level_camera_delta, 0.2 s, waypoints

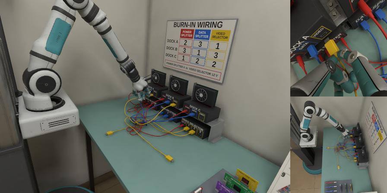R 33 387 1016, 48 81 34, -69 59 -42, 39, tips 0 28 99, 8 -3 147, 16 22 108, -16 22 108, -9 -2 147. Base. Camera 1305, 2 36 93, 100 -6 0

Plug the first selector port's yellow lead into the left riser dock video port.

R499500499508498506499t500499500i485503491m500500500r500500500l515499491 B500500500
